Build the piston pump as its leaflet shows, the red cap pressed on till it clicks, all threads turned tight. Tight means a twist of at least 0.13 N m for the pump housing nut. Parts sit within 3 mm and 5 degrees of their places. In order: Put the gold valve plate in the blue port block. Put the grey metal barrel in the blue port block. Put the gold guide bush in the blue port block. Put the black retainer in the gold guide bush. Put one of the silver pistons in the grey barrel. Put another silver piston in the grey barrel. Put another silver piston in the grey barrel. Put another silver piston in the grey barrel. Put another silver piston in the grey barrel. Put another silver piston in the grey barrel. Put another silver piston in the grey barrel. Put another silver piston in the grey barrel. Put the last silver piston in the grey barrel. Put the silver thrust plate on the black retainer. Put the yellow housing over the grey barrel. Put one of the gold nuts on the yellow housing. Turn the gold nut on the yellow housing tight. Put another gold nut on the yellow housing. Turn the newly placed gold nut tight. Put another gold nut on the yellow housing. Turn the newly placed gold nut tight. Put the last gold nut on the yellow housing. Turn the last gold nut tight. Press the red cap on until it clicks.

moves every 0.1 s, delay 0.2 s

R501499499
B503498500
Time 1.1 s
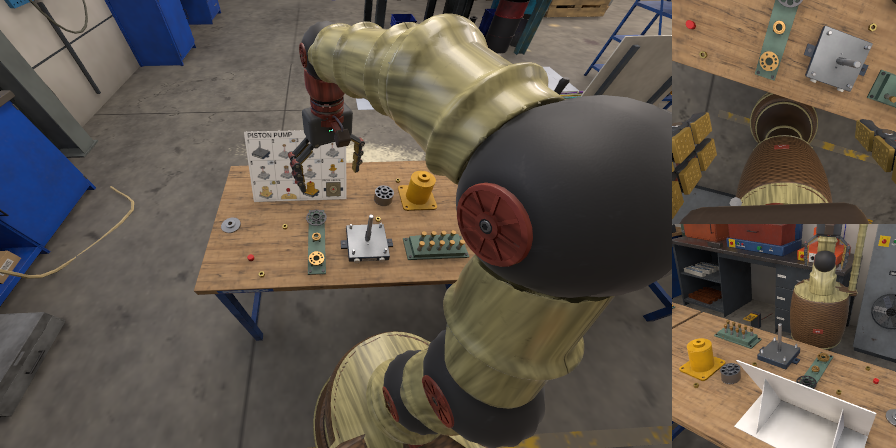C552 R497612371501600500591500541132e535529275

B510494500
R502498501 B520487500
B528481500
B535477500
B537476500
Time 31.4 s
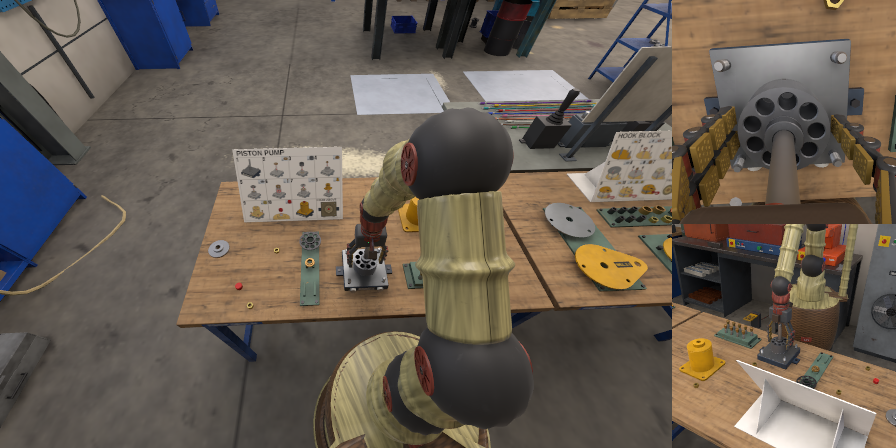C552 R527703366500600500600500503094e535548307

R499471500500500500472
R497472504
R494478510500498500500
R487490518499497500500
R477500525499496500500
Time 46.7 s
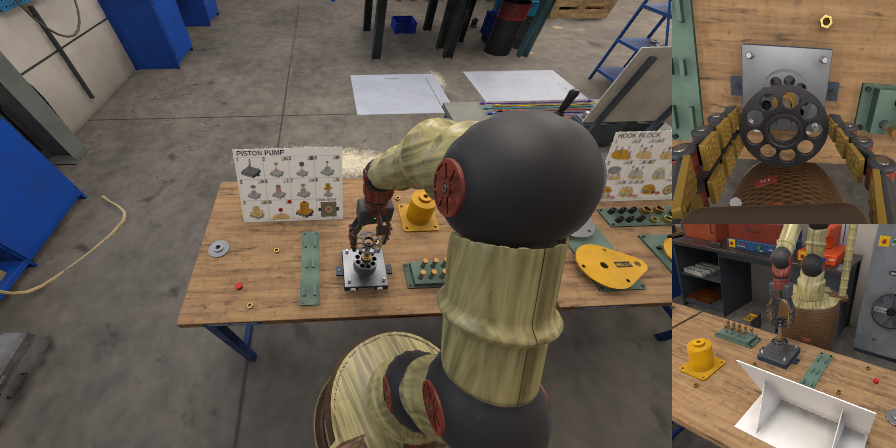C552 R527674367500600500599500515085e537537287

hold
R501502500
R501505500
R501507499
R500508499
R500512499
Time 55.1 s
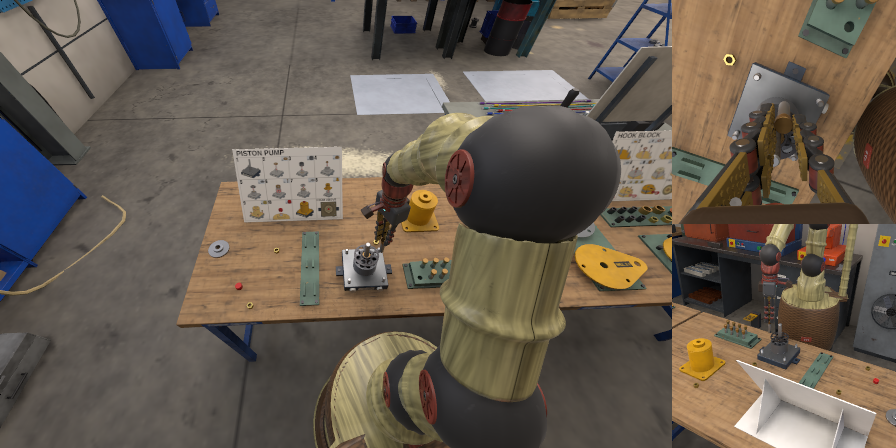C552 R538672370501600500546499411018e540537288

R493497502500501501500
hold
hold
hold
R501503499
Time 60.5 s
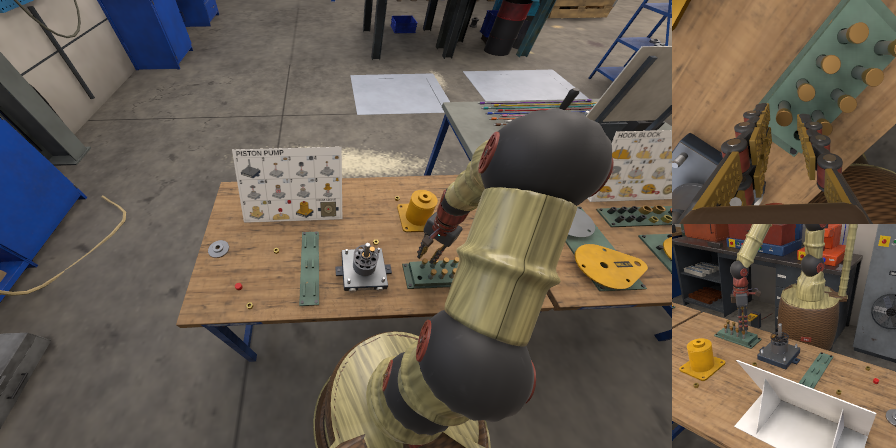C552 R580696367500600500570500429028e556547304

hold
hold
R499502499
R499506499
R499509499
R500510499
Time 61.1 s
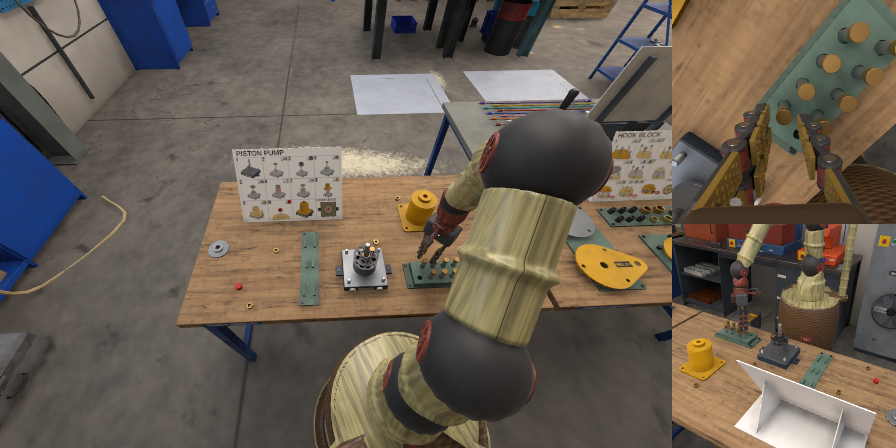C552 R580696367500600500571500429028e556547304

R500508498
R500506498500501500485
hold
hold
hold
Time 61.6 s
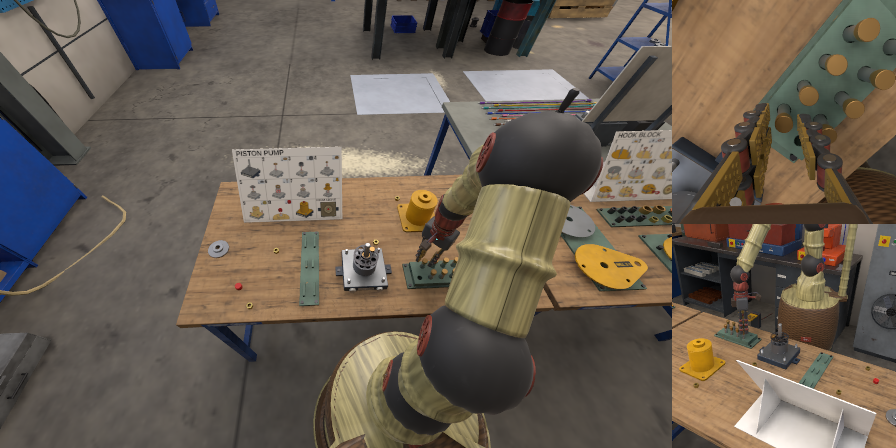C552 R580701367500600500570500429028e557549307

R499498499
hold
hold
R500498499500499500492
hold
hold
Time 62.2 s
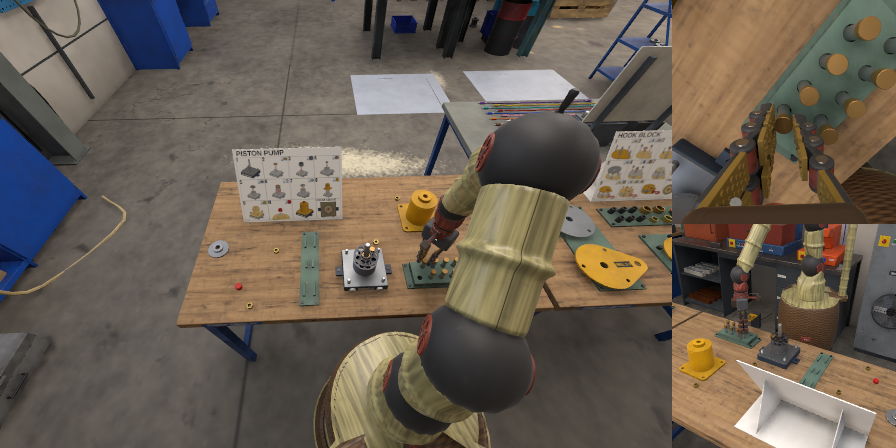C552 R580702367500600500570500429018e557549308

hold
R499492499
R499484499
R499472499
R499466498
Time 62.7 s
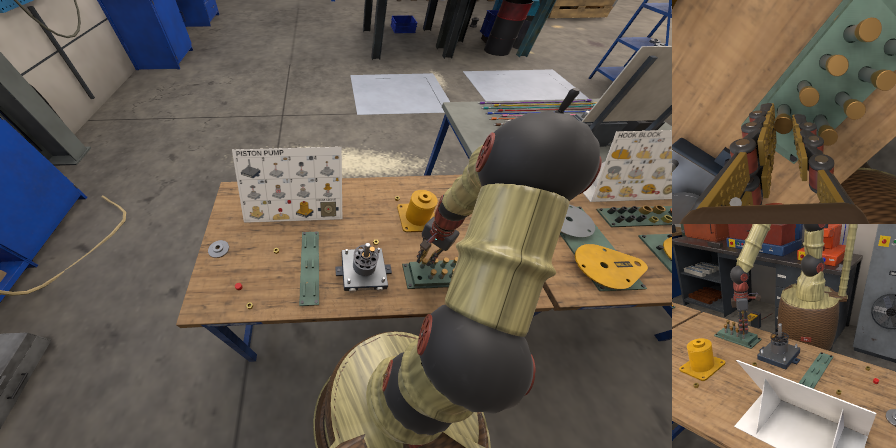C552 R580701367500600500571500429018e557549307

R494465499500499500500
R488468501500497500500
R476466503500494500500
R465462504500492500500
R456461505500491500500
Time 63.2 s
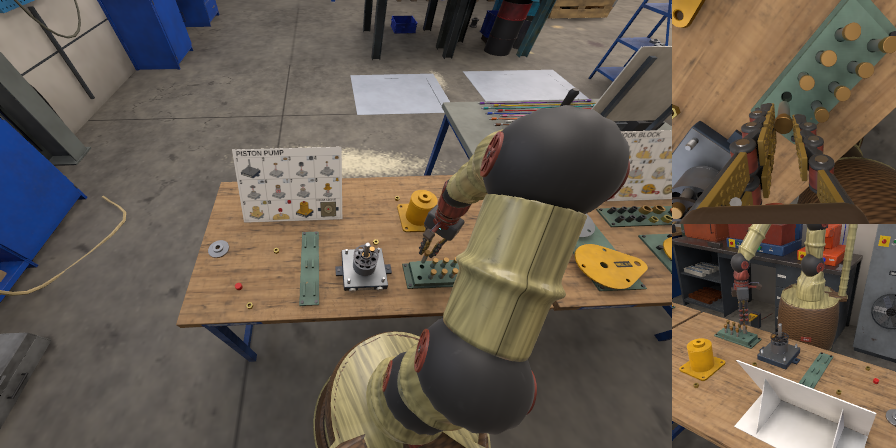C552 R578686368500600500572500430018e553543298

R452465504500490501500
R448474505499490501500
R445483506499490501500
R443493507500490501500
R445499507500490502500
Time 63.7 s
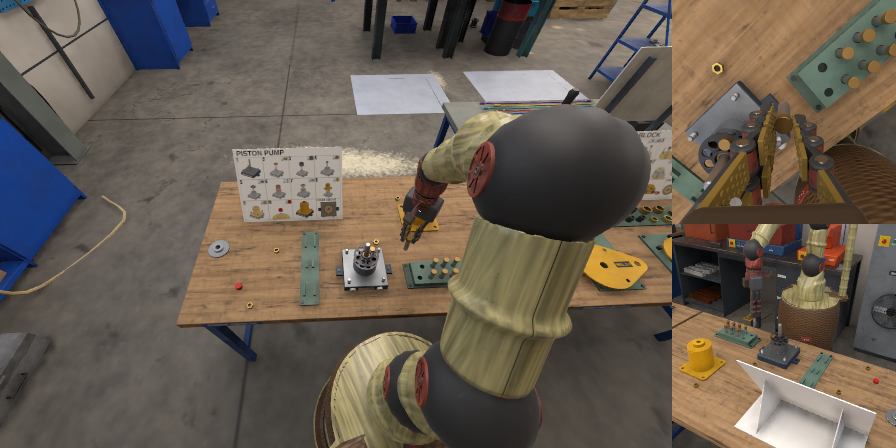C552 R557670370501600500582499442018e544537288

R452504505500492502500
R461505503500494502500
R474505502500496501500
R484503501500497501500
R493501500
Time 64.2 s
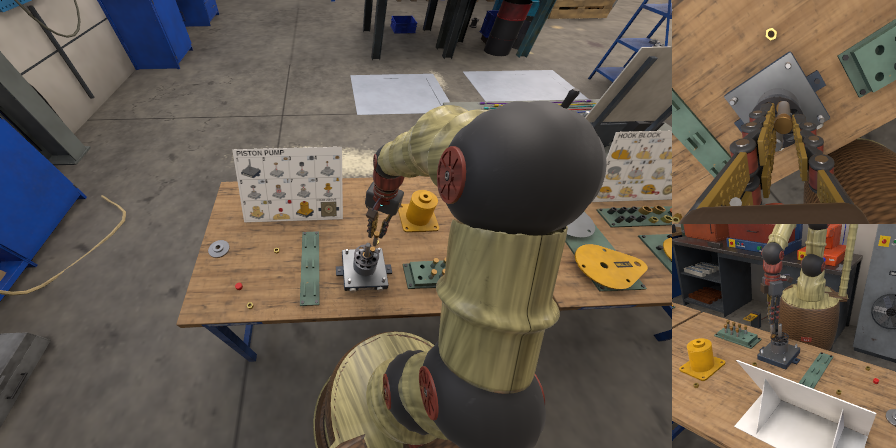C552 R532670373501600500589499455018e538537290

hold
hold
hold
hold
hold
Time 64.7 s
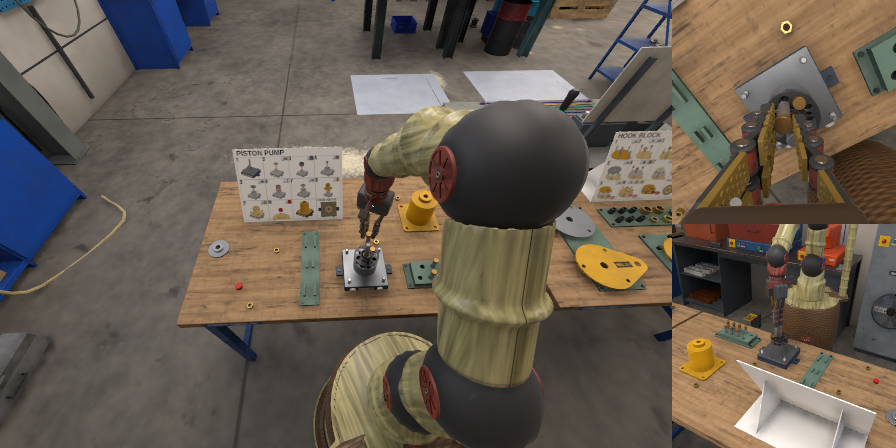C552 R528671374500600500590500457018e537538291

R501499500
hold
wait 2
R501502498
R501507498
R501511498
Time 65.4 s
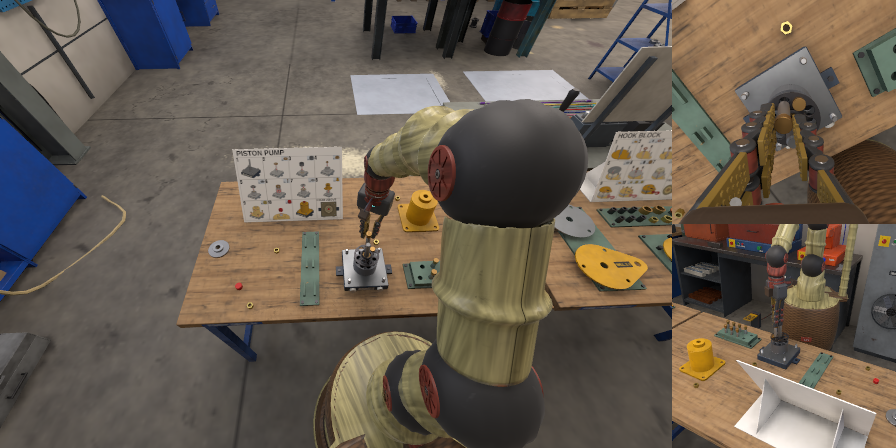C552 R528671374500600500590500457018e537538292

R500511499
R500513499
R500515499501500500500
R501515499
R501513499
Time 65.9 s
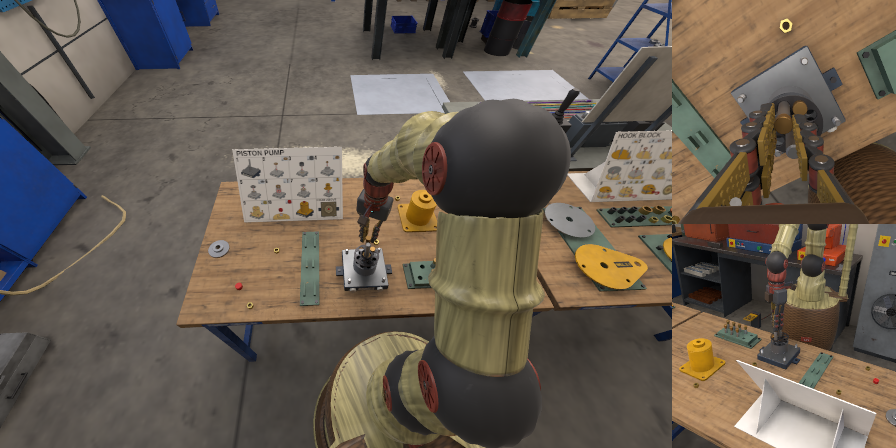C552 R528677374500600500590500457018e536539295

R501513499
R501515498
R501513498
R501508498
R500503499
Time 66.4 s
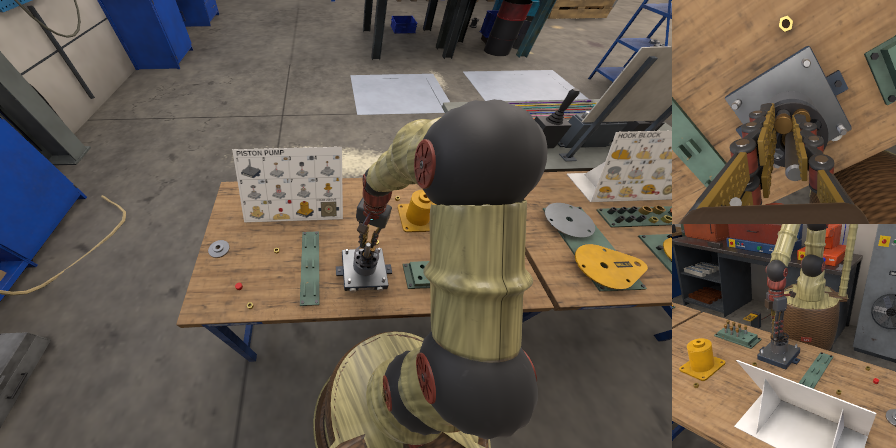C552 R528686374500600500590500457018e536542300

hold
hold
hold
R501499499500500500511
hold
hold
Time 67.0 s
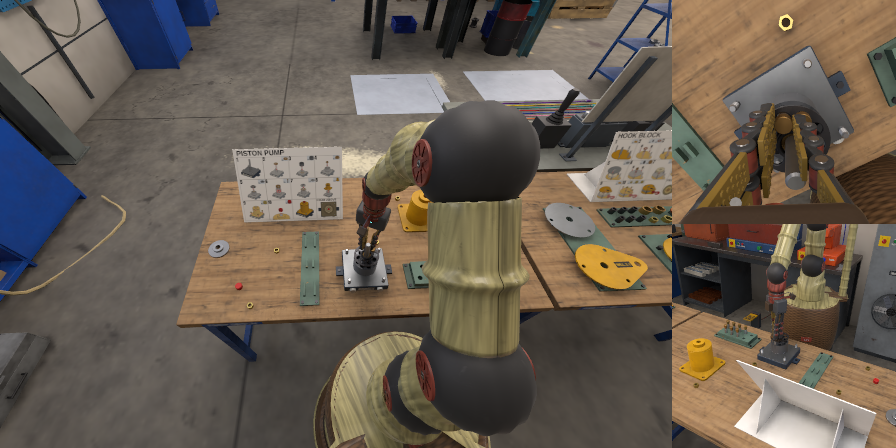C552 R528688374500600500590500457018e536543301

hold
hold
hold
hold
R500499499
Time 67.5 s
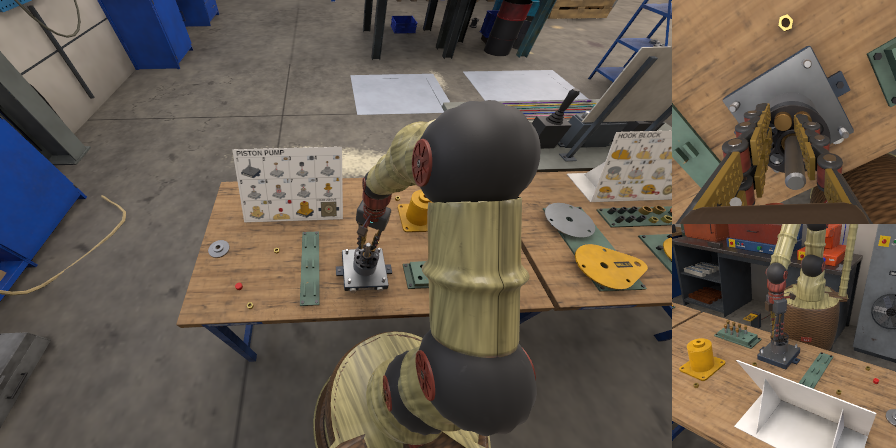C552 R529688374500600500590500457028e536543301

hold
hold
hold
R501493499
R501485499
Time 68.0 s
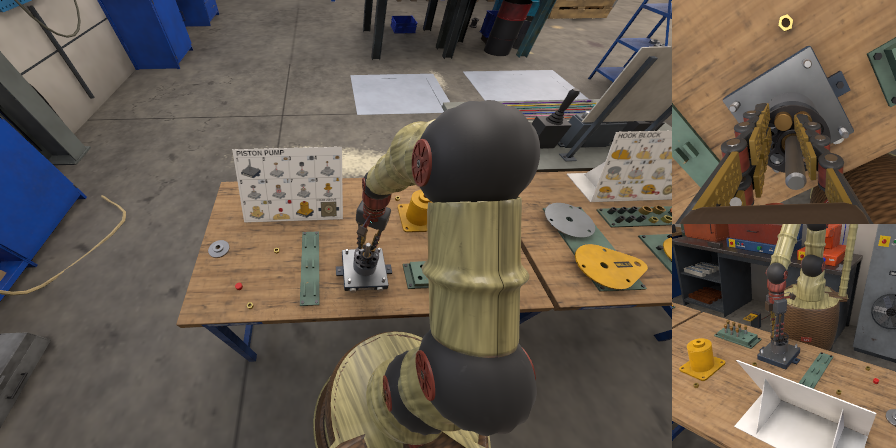C552 R528688374500600500590500457028e536543301

R500474499
R501468499
R506471502500501500500
R514481506500503500500
R526494510499504500500
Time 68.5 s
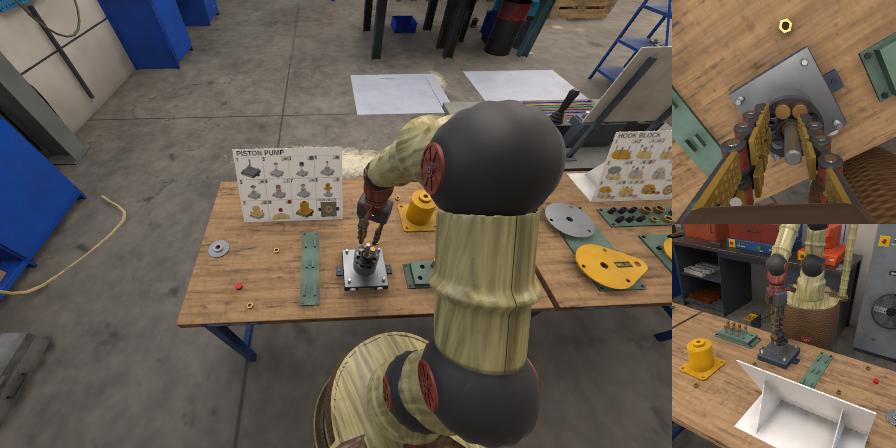C552 R529678374500600501590500457029e537540296

R536503511499505500500
R546511503500505500500
R551516492500506500500
R552519481501506499500
R550519477501507499500
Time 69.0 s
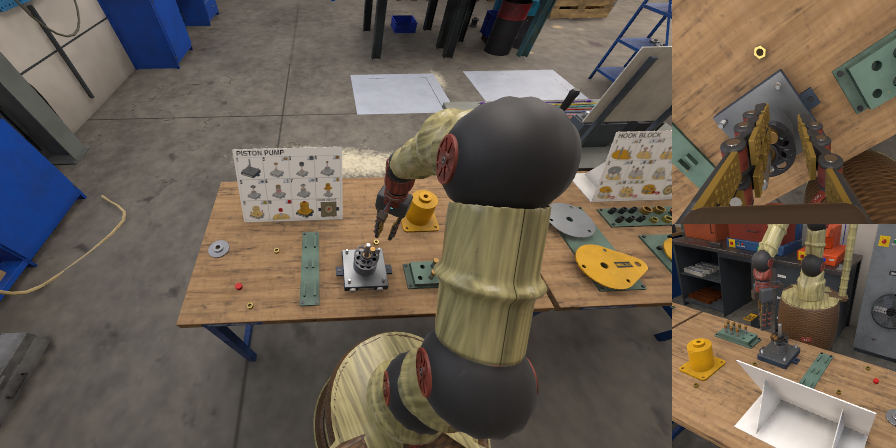C552 R545678377499600500587500451029e541540297

R548520474500506499500
R547520473500506499500
R546521472500506499500
R544518473500506498500
R537516476500505498500
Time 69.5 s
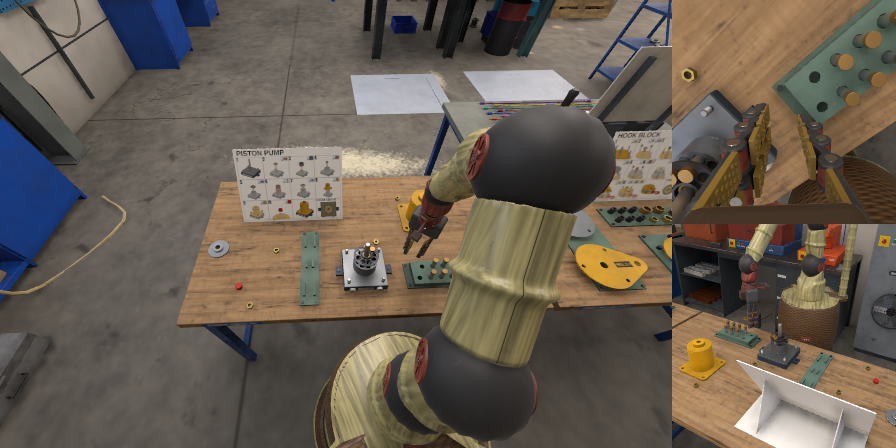C552 R567687368499600500582501442029e549542298

R530513480500504498500
R520509486
R512505491500502499500
R505501495
hold
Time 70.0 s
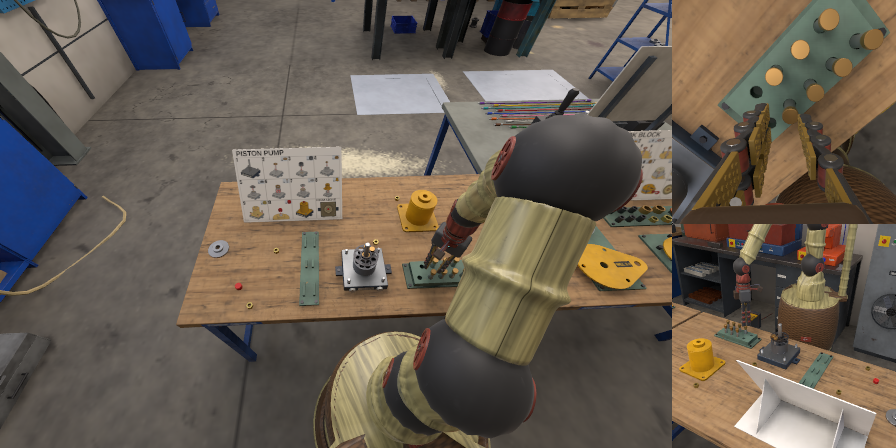C552 R584696357499600500577501436029e556545298

hold
hold
hold
hold
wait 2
R499501499
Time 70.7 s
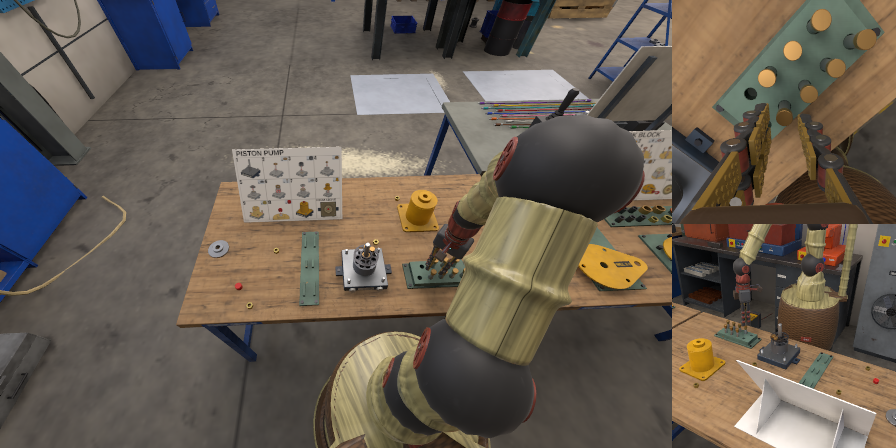C552 R585696357500600500576500435029e557545298

R499505498
R499509498
R500509499
R500508499
R500505498500500500484
R499502498
